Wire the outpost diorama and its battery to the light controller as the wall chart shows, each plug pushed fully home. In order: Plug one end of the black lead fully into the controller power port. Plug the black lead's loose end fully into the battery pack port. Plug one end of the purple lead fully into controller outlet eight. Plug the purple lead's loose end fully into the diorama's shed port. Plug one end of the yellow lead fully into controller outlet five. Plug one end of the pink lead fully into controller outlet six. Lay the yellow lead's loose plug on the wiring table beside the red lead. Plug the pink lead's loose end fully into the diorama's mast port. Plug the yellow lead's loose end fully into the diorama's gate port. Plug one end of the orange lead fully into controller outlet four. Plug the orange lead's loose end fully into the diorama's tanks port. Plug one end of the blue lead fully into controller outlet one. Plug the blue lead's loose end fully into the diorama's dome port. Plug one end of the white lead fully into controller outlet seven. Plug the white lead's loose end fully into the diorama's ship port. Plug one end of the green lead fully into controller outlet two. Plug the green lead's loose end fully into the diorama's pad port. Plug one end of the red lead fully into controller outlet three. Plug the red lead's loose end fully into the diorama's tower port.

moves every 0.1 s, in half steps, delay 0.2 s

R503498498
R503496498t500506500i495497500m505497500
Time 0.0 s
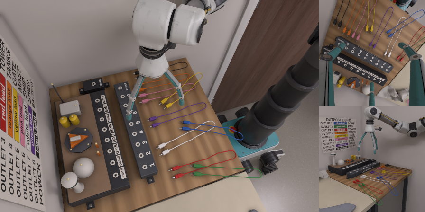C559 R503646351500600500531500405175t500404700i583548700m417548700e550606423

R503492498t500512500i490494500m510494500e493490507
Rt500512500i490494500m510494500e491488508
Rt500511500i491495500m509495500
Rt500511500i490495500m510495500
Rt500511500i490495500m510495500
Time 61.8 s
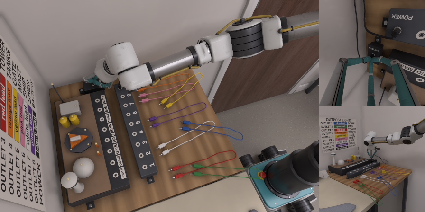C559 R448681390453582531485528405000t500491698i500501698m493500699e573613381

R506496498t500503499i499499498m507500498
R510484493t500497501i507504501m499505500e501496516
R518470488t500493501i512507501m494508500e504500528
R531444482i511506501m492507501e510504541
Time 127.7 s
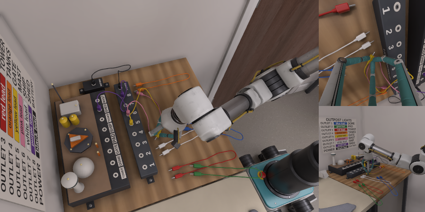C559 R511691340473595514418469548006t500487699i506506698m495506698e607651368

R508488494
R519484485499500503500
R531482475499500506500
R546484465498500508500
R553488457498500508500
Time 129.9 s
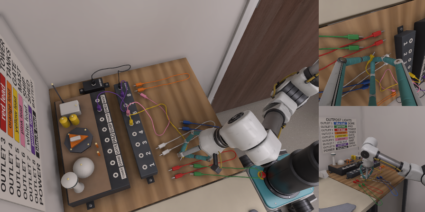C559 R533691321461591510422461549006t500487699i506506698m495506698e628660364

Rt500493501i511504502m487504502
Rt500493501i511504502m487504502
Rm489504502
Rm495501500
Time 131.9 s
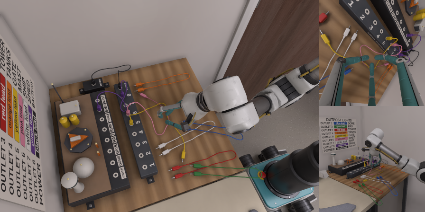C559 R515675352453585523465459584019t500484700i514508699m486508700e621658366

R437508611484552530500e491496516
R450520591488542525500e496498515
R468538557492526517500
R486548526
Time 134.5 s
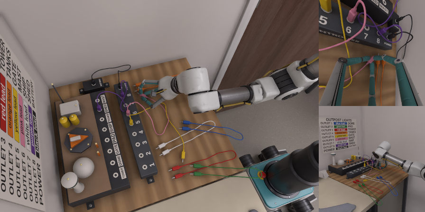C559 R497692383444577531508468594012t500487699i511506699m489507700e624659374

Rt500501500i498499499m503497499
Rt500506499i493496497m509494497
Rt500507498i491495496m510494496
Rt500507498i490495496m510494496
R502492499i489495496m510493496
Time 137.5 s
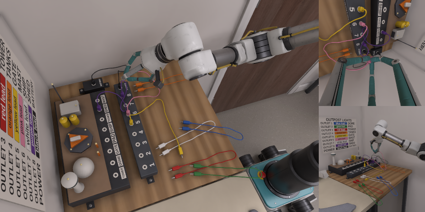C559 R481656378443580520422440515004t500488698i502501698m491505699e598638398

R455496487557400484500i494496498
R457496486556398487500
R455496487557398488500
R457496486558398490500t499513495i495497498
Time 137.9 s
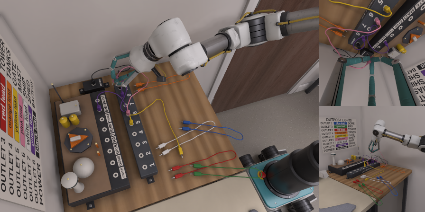C559 R472657375442581513428457446004t500488698i502501698m491505699e591627407

R457494486558400493500
R457494486557402496500
R458494487554406498500
R465496487548416499500t499513495i496497498m515483491
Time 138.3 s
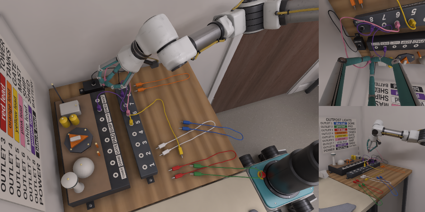C559 R464657372442581505476489404004t500488698i502501698m491505699e586616412

R472496490540430499500
R480496492529450500500
R488498493520466501500t499509498i500499500m510489495
R495512496
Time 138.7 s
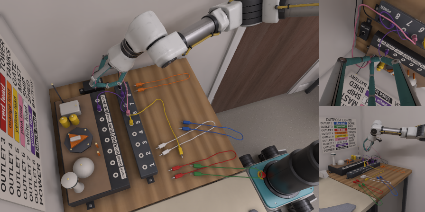C559 R457657370442581499525517405004t500488698i502501698m491505699e581609412

R501530497t499510497m512488494
R503554498500498500500t499511496m511488494
R503570498
R503568501
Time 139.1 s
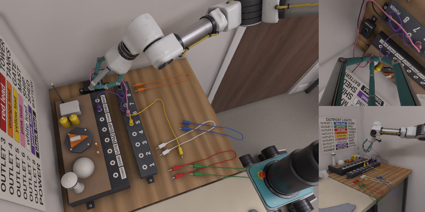C559 R456660369441581498535523409004t500488699i503501698m491505699e581608411

R502552499
R503530498t500509497i491496496m512493495
R503510498501500502500
hold
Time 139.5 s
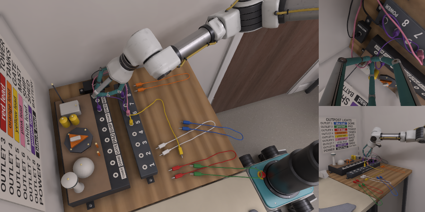C559 R456672369442581498535523409004t500488699i503501698m491506699e582612409

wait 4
R504496499
hold
hold
hold
R503498501500500493500
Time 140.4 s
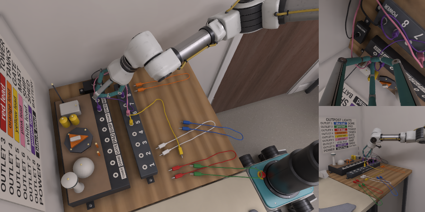C559 R456673369441581498535523409004t500488698i502501698m492507699e582613409

R500500500501500487500
R500502500499500488500
R502504496
R503506498
R503506498
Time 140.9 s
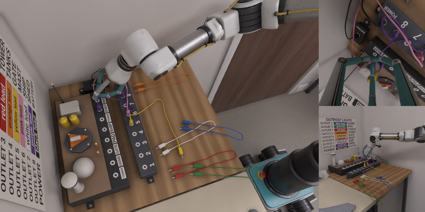C559 R456673370446584498536521409004t500488698i502501698m492507699e580612407

R504510499
R506512498
R507512500
R507512500t500510497i492495496m513490494
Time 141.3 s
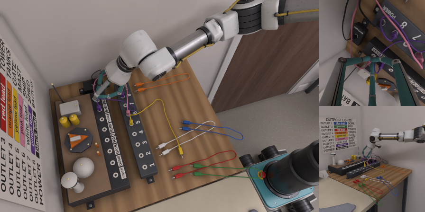C559 R456675369446584498537521409003t500488698i502501697m492507699e580612406

R504512499t500511497i490495496m515489494
Rt500512496i489494495m516488493
hold
hold
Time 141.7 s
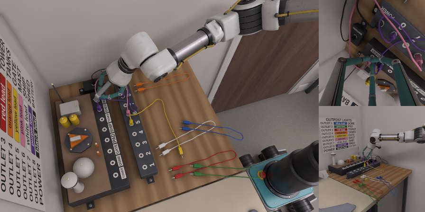C559 R456676369446584498536521409002t500488698i501500696m492507699e581613406

hold
R504500499
R504496499t500510497i494497497m513491494
Rt500503499i503502500m504496498
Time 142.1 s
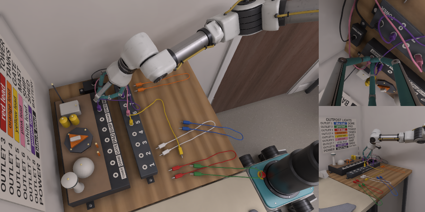C559 R456677369446584498536521409002t500489698i500500696m492507699e581613406

R503496501502498499500t500497501i511507503m496500500
R500488500504496499500t500496501i513508503m494500500
R497480499507492500500t500496501i511506503m494500501
R496472498510490501500i504502501
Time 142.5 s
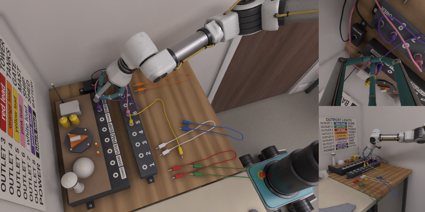C559 R456677369447584498537521409006t500488699i503502697m491508699e581613406

R496472498510490501500m499501500
R497478499t500501500m501500500
Rt500501500
hold
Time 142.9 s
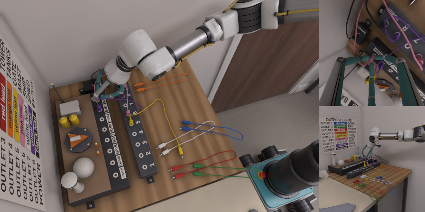C559 R455674370447585499542526413019t500484700i513508700m486508700e579611406

R503496498t500503500i497498500m503499500
Rt500505500i495497500m505497500
Rt500505500m505497500
Rt500505500i495497500m505497500
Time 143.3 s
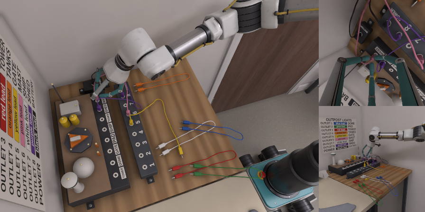C559 R455673370447585500542526413014t500486700i512507700m488507700e579610406

Rt500505500i495497500m505497500
Rt500501500i495497500m501499500
Rt500506498i493496497m508496497
Rt500512495i486492493m515491493
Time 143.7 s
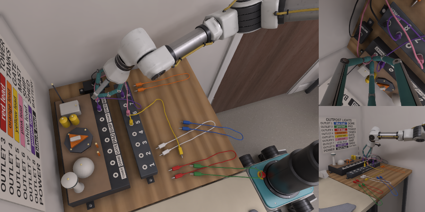C559 R455672370447585500542526413005t500491700i507504700m492504700e579610406

R502498499t500512496i488493494m515491494
R504504499t500507498i493496497m509495496
R504510499t500506499m508496497
R507514500t500506498m509495496
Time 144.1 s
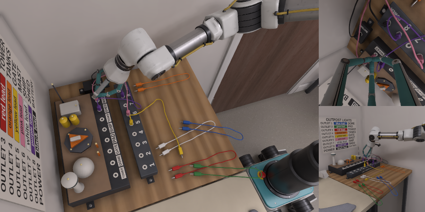C559 R455672370447585500542526413000t500494699i504502699m495503699e579610406

R507518500
R507522500
R510526501
R510530501
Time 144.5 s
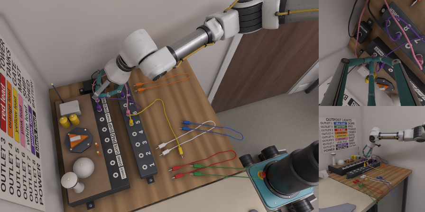C559 R456673369446584500542527413000t500494699i504502699m493502699e579611406

R508530502
R507528500i493496497
R506522501501500497500
hold
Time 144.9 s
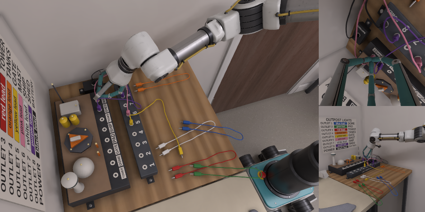C559 R456675369445584499542527413000t500493699i503502699m493502699e580612406

hold
R504508499
R504496499t500503499i498498498m507498498
R510484501t500496500i505503500m499503500
R520470501t500491500i510506501m494506500
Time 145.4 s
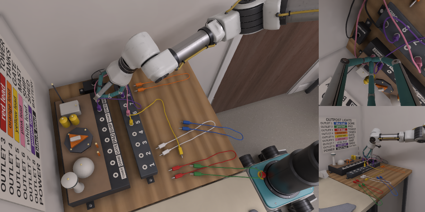C559 R456675369445584499542527414000t500493699i503502699m493502699e580612407

R533446499t500491501i510505501m492506500
R547428498
R553424493496504498500
R559434485493510493500t500499500
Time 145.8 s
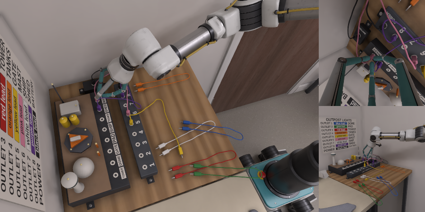C559 R458672370446584500542527414011t500487699i510506699m490506699e581611410

R573456466481524486500e507488522
R590476447471540478500
R607488434461554471500
R618492424454562463500m501500500
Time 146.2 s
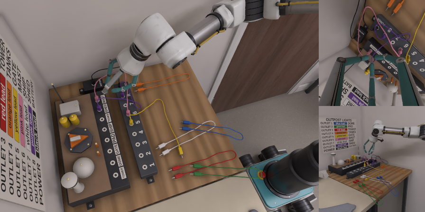C559 R469660367449586499538521410020t500484700i514508699m485509699e584608417

R624496420448566455500
R625496421445568450500
R627498423442566442500
R625502424440566434500
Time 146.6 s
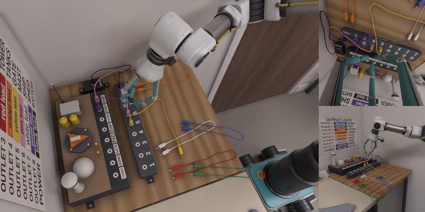C559 R490659354465593490503490401020t500483700i514508699m486509699e586611417

R624520427437562427500
R619542430439558423500
R601572442448548429500
R575592455460536443500
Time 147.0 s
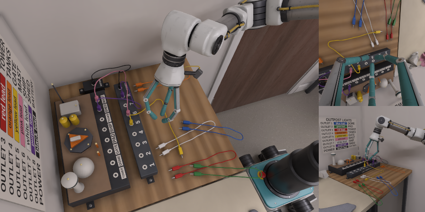C559 R514660339492593464456464418020t500483700i514508699m486509699e591618418

R546606472476520463500
R523602484488510482500
R510580493
R504552499
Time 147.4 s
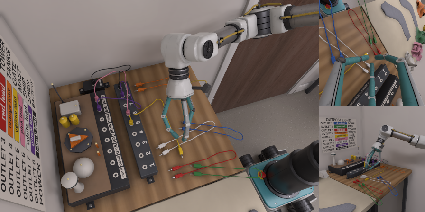C559 R530674329512579440425468442020t500483700i514508699m486509699e601629418

R503526501
hold
R503500498
hold
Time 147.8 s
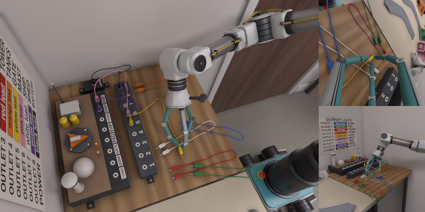C559 R531685328514577438423469444020t500483700i514508699m486509699e603632416

hold
R497508495
R493520490
R497528485
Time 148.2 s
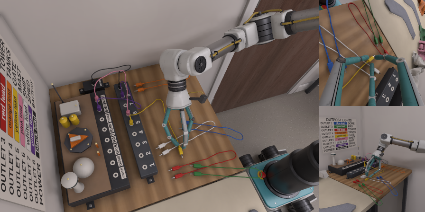C559 R531686328513578438423469444020t500483700i514508699m486509699e603632416

R501526483
R504516485
R505510489
hold
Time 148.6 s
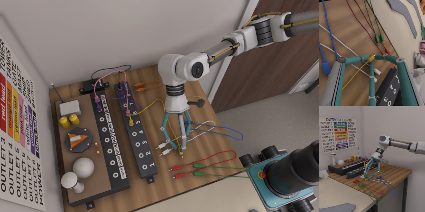C559 R531691326514578438423469444020t500483700i514508699m486509699e603634413

hold
hold
Rt500504500i496498500m503497500
hold
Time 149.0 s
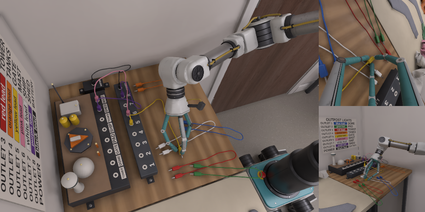C559 R531692325513578438423469444019t500484699i514508699m486509699e603635412

Rt500504500i496498500m503497500
Rt500499500i496498500m499500500
Ri496498500
Ri496498500
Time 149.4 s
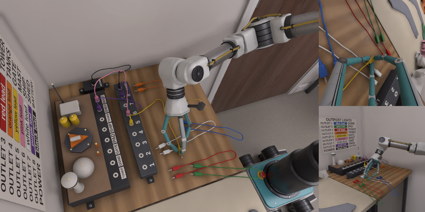C559 R531692325513578438423469444013t500488699i511506699m488507699e603635412

Ri499500500
Rt500504499i495497498m505497499
Rt500507498i491495496m509494497
hold
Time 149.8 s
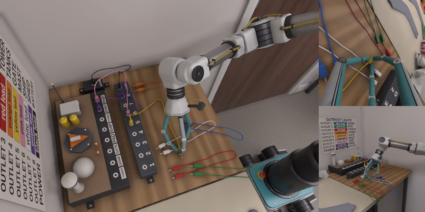C559 R531692325513578438423469444012t500487699i508505700m488508699e603635412

R502494499t500506498i491495496
R502488499t500507498i490494497m509494497
R502476499i491495497
R502462499t500504499i496498499m506496498
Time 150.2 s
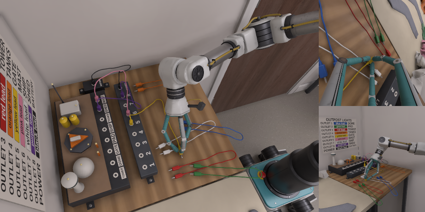C559 R531692325513578438423469444008t500489699i506504698m490507699e603635412

R502454499
R502458499
R502470499
R503484498
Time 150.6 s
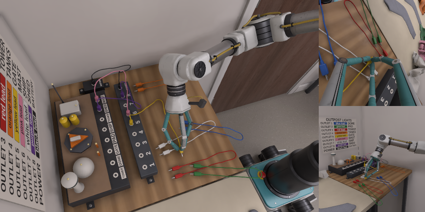C559 R531687325513578438423469444005t500489699i503502698m490507699e602633414

hold
hold
hold
R502478499499498503500t500507497i494496497m509493496
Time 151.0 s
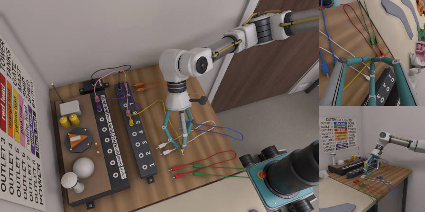C559 R531683325513578438423469444005t500489699i503502698m490507699e602632414

R496454498502496506500t500508497i493496497m510492495
R478418496504486521500
R454392492509472539500m510492496
R426388489518454563500
R403400485526438579500
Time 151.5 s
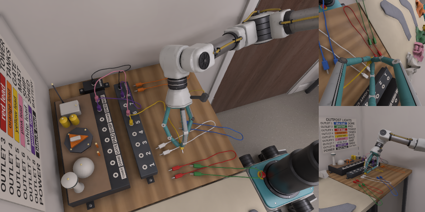C559 R529677324512579439427466441004t500489698i502501697m490507699e600630415

R392434483534428588500t500508497i493496496m511492495
R387464482542424588500t500510497i491495496m513491494
R387488482547424584500t500511496i489494495m515490493
R385496483553422580500t500512496m516489493
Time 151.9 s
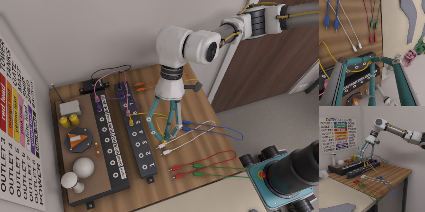C559 R512660323493588452471452417004t500489698i502501697m490507699e588621410

R387498482560422576500m515489493
R390502482564426571500
R405512484559436557500t500511496
R426528489549452544500
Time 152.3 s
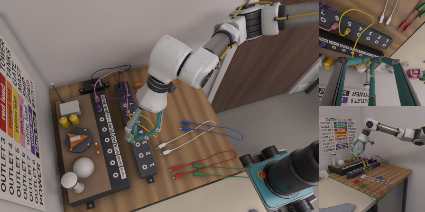C559 R489659322467590471534483407003t500490698i501501697m491507699e580615402

R457550493530470528500
R482566498514486514500t500512496i489493495
R497562499506496506500t500510497i492495497m513491495
R502548499t500507498i494496498m510492496
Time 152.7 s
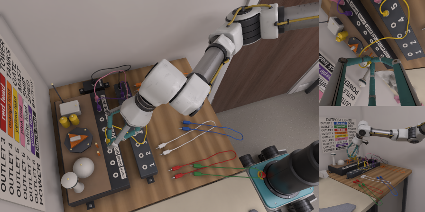C559 R473663320449585485562523425003t500490698i501501697m491507699e576613395

R502526499
Rt500508497
hold
hold
